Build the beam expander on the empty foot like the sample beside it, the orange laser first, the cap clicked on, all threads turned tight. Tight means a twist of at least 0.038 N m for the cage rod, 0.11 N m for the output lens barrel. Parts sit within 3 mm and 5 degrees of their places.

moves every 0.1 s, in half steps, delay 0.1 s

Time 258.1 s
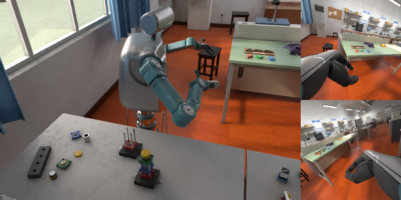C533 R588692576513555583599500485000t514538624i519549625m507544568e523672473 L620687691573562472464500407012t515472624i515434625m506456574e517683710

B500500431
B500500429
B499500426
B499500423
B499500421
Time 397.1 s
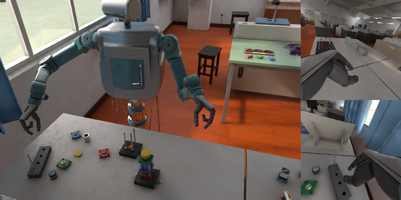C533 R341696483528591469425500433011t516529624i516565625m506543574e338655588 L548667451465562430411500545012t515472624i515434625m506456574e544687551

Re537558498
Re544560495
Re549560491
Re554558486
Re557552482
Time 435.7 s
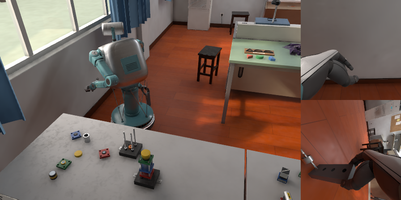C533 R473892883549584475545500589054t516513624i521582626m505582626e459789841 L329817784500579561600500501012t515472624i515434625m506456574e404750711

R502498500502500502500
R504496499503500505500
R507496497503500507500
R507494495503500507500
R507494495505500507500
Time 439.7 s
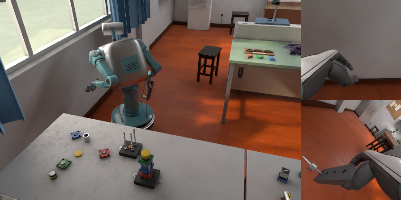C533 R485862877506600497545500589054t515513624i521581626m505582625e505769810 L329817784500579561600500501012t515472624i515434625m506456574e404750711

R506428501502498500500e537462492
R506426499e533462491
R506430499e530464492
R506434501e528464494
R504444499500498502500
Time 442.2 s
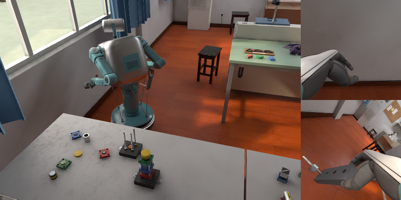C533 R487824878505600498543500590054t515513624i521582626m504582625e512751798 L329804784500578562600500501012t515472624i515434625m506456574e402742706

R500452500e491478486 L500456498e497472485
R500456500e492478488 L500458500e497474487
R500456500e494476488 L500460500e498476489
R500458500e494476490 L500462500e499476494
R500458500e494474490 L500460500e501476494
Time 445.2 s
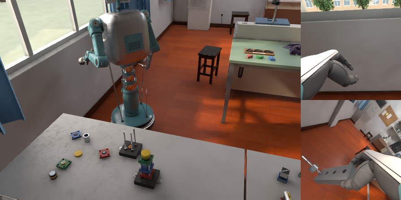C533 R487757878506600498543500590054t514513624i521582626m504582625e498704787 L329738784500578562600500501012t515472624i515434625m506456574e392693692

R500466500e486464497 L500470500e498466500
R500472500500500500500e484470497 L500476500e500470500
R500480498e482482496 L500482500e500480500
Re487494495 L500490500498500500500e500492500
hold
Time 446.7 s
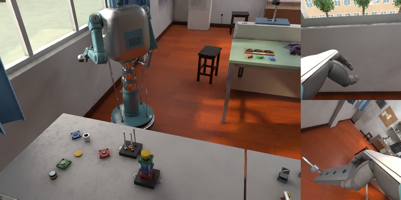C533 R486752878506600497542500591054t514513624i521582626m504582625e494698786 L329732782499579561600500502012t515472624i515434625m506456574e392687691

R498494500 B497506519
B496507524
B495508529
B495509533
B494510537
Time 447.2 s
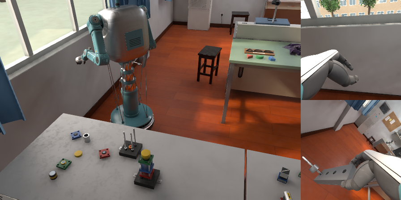C533 R472752878506600498533500594054t514513624i521582626m504582625e489698788 L325732767493579561599500512012t515472624i515434625m506456574e398687683

B493512541
B492513545
B492514550
B491515554
B490516557
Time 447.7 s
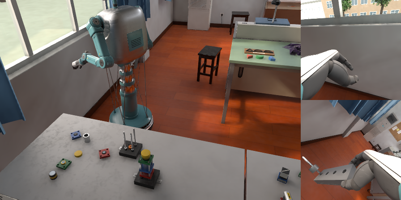C533 R448752875507600499516500599054t514513624i521582626m504582625e480698789 L323732739482579559596500529012t515472624i515434625m506456574e409687669

B489517561
B489518564
B488518567
B488519570
B487520573
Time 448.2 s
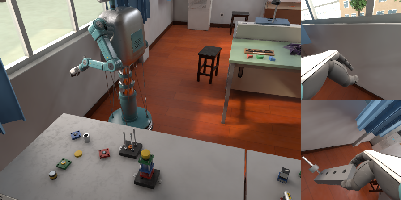C533 R416752863507600501491500600054t514513624i521582626m504582625e468698788 L328732701469579553586500552012t515472624i515434625m506456574e429687654

B487521576
B486521578
B486522580
B485522581
B485523583
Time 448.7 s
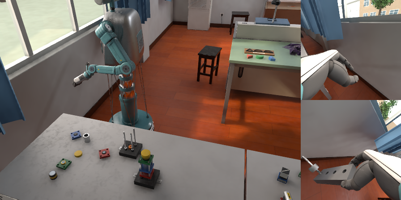C533 R382752839506600503462500592054t514513624i521582626m504582625e455698783 L346732658454579541566500575012t515472624i515434625m506456574e456687643

B485523584
B485523585
Rt504539489m501486498 B485523586
B485524587
B484524586
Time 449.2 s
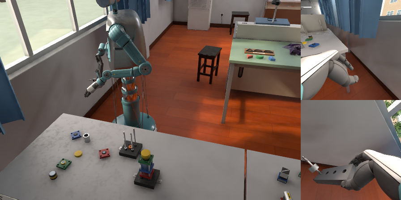C533 R358752807505600504437500577054t514513624i521582626m504582625e444698775 L376732624444579526542500591012t515472624i515434625m506456574e482687641

B484524586
B485523586
B485523585
B485523584
B485523583
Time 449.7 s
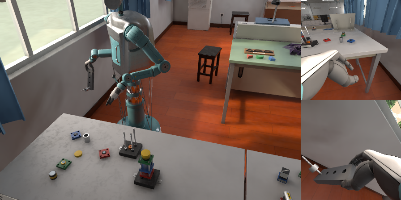C533 R342752760503600506413500550054t514513624i521582626m505582626e434698760 L423732595439579505507500600012t515472624i515434625m506456574e520687650

B485522582
B486522580
B486521578
B487521576
B487520573
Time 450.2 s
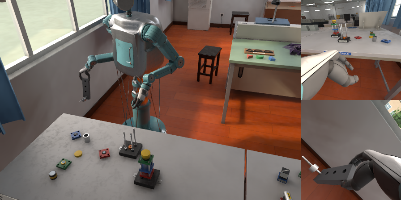C533 R342752718501600507402500522054t514513624i521582626m505582626e430698745 L469732585440579486477500597012t515472624i515434625m506456574e545687667

B488520570
B488519567
B489518565
B489517562
B490516558
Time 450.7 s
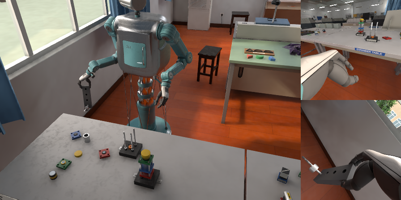C533 R353752685500600507400500497054t514513624i521582626m505582626e430698733 L509732588446579472453500588012t515472624i515434625m506456574e561687686

B491515553
Rt505539489m500486497 B492514550
B492512546
B493511542
B494511537
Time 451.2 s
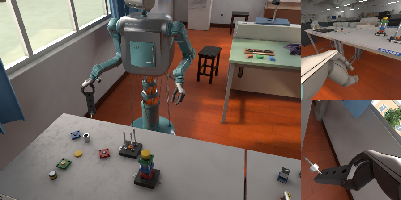C533 R364752664499600507402500480054t516513624i521582626m504582625e432698726 L534732595451579463439500579012t515472624i515434625m506456574e569687699

B495510533
B495508529
B496506524
B497505519
B498504514
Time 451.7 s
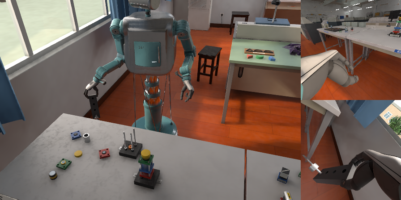C533 R373752651498600506405500468054t516513624i521582626m504582625e434698720 L551732603456579457430500571012t515472624i515434625m506456574e573687712

B498503510
hold
hold
hold
hold
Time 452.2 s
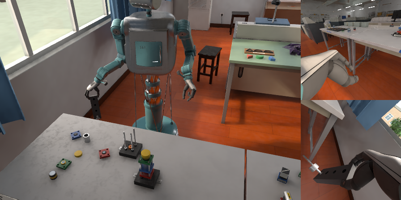C533 R375752649498600506406500467054t516513624i521582626m504582625e435698719 L553732604457579456429500570012t515472624i515434625m506456574e574687714

hold
hold
hold
hold
hold
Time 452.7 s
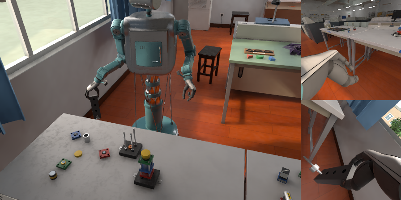C533 R375752649498600506406500467054t516513624i521582626m504582625e435698719 L553732604457579456429500570012t515472624i515434625m506456574e574687714

hold
R500492498e491500502 L501492494
R499486494t502539489e483500502 L503482488498500502500
R497476487e471498502 L503466476495500503500
R496464481498502500500e457498499 L503454468495498505500
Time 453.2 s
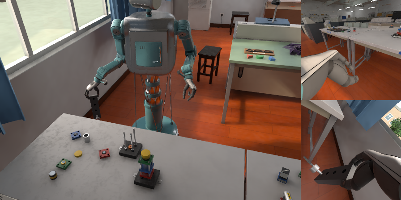C533 R375749648498600506406500466054t515513624i521581626m504582625e431698719 L554728602456578455429500570012t515472624i515434625m506456574e575688712

R493452476e444498496 L504446462495498505500
R492444470498504500500e448500484 L507444461495500505500
R493438466e462504469 L507442459494500507500
R494434464500504500500 L507444459492500507500
R492434463 L505444458492500507500
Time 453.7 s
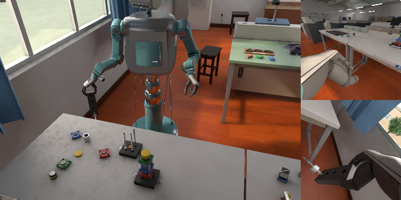C533 R373735640498600506405500469054t515513624i521581626m504582625e420699714 L555714591452573451428500570012t515472624i515434625m506456574e581691702

R490432463498502500500 L505444458492500507500
R490434463498504500500 L505444458492500507500
R492434463 L507444459494500507500
R492434463500502500500 L507444459494500507500
R492434461500504500500 L507444459492500507500e520500445
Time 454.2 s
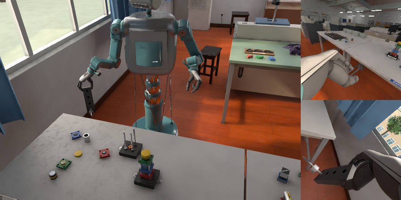C533 R371719630498600506404500472054t515513624i521581626m504582625e414700699 L556698580448567447428500570012t515472624i515434625m506456574e585693688

R491436459498504500500 L505448460492500507500
R489438457498504500500 L506452462493502505500
R489440457498504500500 L504464472495500503500
R490440455498506500500 L504476482497500503500
R490442453498506500500 L502488492
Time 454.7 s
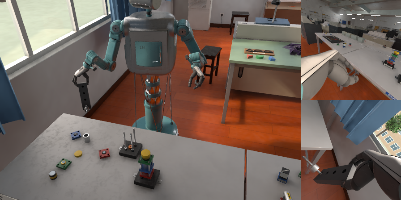C533 R368703619499600505403500476054t515513624i521582626m504582625e407697680 L557687571445562444429500570012t515472624i515434625m506456574e588693677

R489444450500506500500e505478413
R489446448500506500500e527478406
R491450447498506500500e526472410 L500500500
R489452448498506502500e513468425
R489456450498506502500e504466437
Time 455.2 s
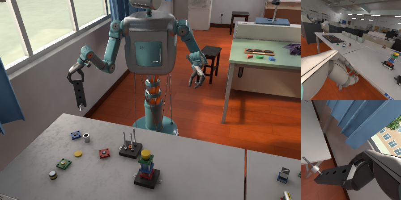C533 R365690605499600506402500482054t515513624i521581626m504582625e410690657 L557687571445562444429500570012t515472624i515434625m506456574e588693676

R491464457498504500500e499468451
R493472468498504500500
R497480479
R496486489
R499492494
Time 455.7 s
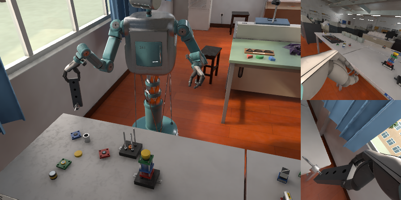C533 R363684598499600505401500485054t515513624i521581626m504582625e409684648 L557687571445562444429500570012t515472624i515434625m506456574e588693676

hold
hold
hold
hold
hold
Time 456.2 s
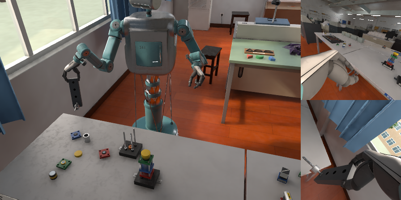C533 R363684597499600505401500485054t515513624i521581626m504582625e409684648 L557687571445562444429500570012t515472624i515434625m506456574e588693676

R500496500
hold
hold
hold
hold
hold
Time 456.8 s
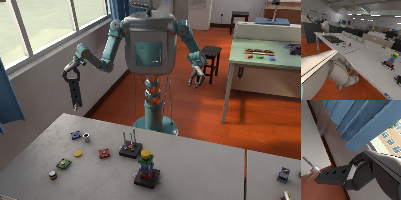C533 R363684597499600505401500485054t515513624i521581626m504582625e409683648 L557687571445562444429500570012t515472624i515434625m506456574e588693676

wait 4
B501500500
B507500500
B517500500
B527501501
R499500494500502500500 B536501501
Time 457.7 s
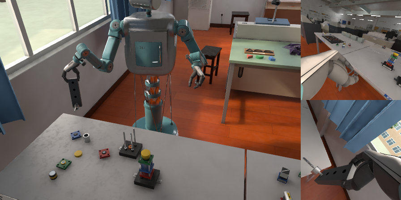C533 R362683593499600505401500485054t515513624i521581626m504582625e408684642 L557686567445561444429500570012t515472624i515434625m506456574e587693670

B544501501
B551501501
B557502501
B562502502
B566502502
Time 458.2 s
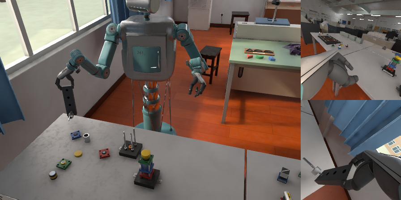C533 R359684565499600505401500485054t515513624i521581626m504582625e405683613 L554687540445562444428500570012t515472624i515434625m506456574e584693642

B568502502
B568502501
B567502501
R502496502 B565501502
B561501502
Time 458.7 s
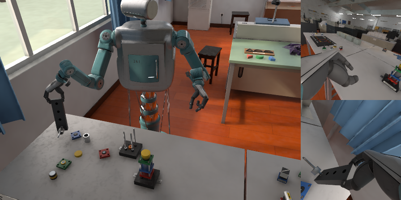C533 R355684528499600505401500485054t515513624i521581626m504582625e400683576 L550687503445562443428500569012t515472624i515434625m506456574e579693606

B556502501
B550502501
B543501501
B534501501
B525501501
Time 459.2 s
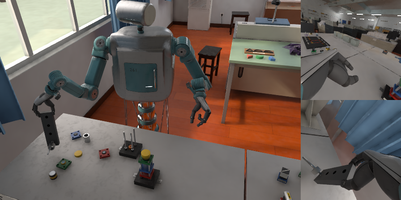C533 R352684499499600506401500484054t515513624i521582626m504582625e398683550 L547687476446562443428500569012t515472624i515434625m506456574e576693580

B516500500
hold
hold
hold
hold
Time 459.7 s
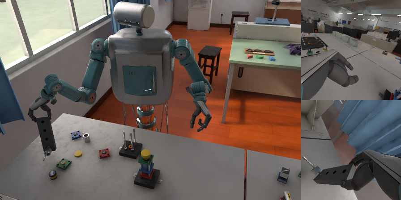C533 R351684494499600505401500484054t515513624i521582626m504582625e397683546 L546687471446562443428500569012t515472624i515434625m506456574e576693576

hold
hold
hold
hold
hold
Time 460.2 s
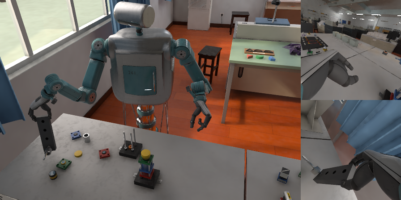C533 R352684494499600505401500484054t515513624i521581626m504582625e397683546 L546687471446562443428500569012t515472624i515434625m506456574e576693576

hold
hold
hold
hold
hold
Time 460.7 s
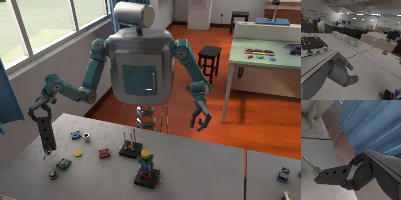C533 R352684494499600505401500484054t515513624i521581626m504582625e397683546 L546687471446562443428500569012t515472624i515434625m506456574e576693576

hold
hold
hold
hold
R499498496
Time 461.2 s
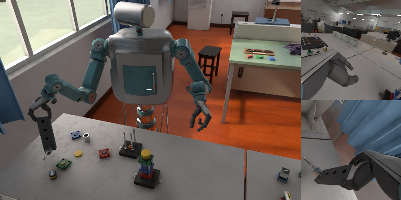C533 R352684494499600505401500484054t515513624i521581626m504582625e397683546 L546687471446562443428500569012t515472624i515434625m506456574e576693576

R496498489t504539489
R493498478498502500500
R491500467498504500500
R488500461
R485502456498504500500
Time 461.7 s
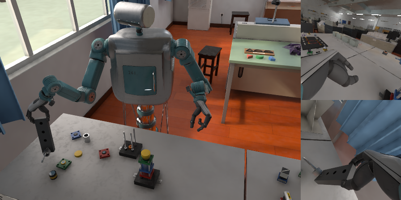C533 R350685488500600505401500486054t515513624i521582626m504582625e397680542 L546687471446562443428500569012t515472624i515434625m506456574e576693576

R484502453498504502500
R484502453498504502500
R486500454498504500500
R486500454498504500500
R485502456498504502500
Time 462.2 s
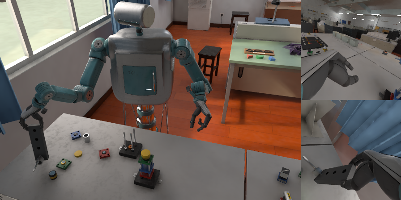C533 R346686477500600505401500489054t515513624i521582626m504582625e396674536 L546687471446562443428500569012t515472624i515434625m506456574e576693576

R484506460498504502500
R489508469
R493508478
R497510485
R498512491498502500500
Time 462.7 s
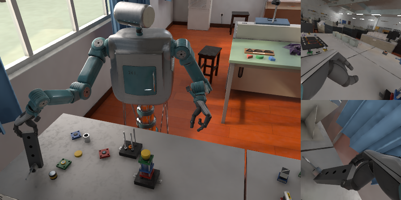C533 R343688468500600505400500492054t515513624i521582626m504582625e395666531 L546687471446562443428500569012t515472624i515434625m506456574e576693576

R499514494
R499512496
R500512498
R500508502
R500506508496500501500
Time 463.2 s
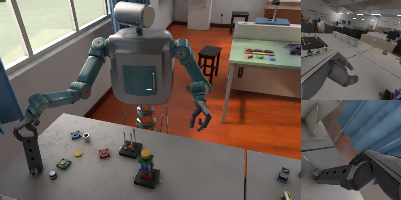C533 R342693466500600505400500493054t515513624i521582626m504582625e395666531 L546687471446562443428500569012t515472624i515434625m506456574e576693576

R498504516492500500500
R499504524488500499500
R499504533486500499500
R498506536484500498500
R498510538482500498500
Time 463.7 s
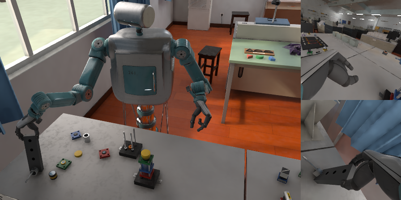C533 R342695471500600497400500493054t515513624i521582626m504582625e396673536 L546687471446562443428500569012t515472624i515434625m506456574e576693576

R497512540482500498500e495546550
R497514540482500498500e487544557
R498516538482500498500e494540556
R498518536482500498500e503538552
R498520536482500498500e500536555
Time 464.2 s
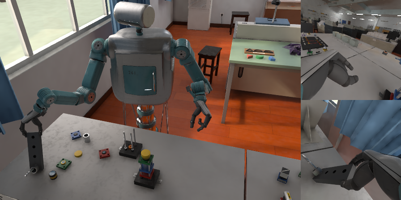C533 R341699481502598479400500492054t515513624i521582626m504582625e396687552 L546687471446562443428500569012t515472624i515434625m506456574e576693576

R498524534482500498500e495534560
R497522530484500498500e498528555
R498520526486500499500
R499518524488500499500
R500516520490500500500
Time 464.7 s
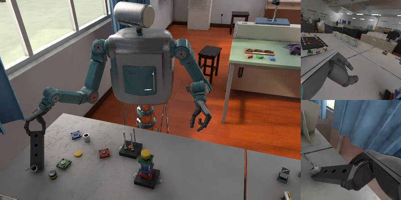C533 R341704489503594465400500492054t515513624i521582626m504582625e397694565 L546687471446562443428500569012t515472624i515434625m506456574e576693576

R499512512492500498500
R499506506496500499500
R500502502
R500502502
Re494500507
